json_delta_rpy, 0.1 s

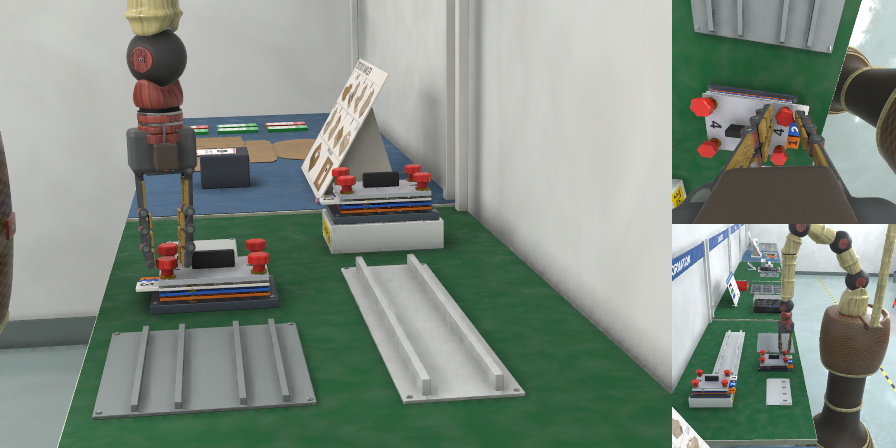R 414 15 887, 0 1 -100, -99 -17 0, 36. Base. Camera 469 -1563 1277, 12 97 -22, 99 -12 -2

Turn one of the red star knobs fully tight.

{"arm": {"grip": 0.14}}
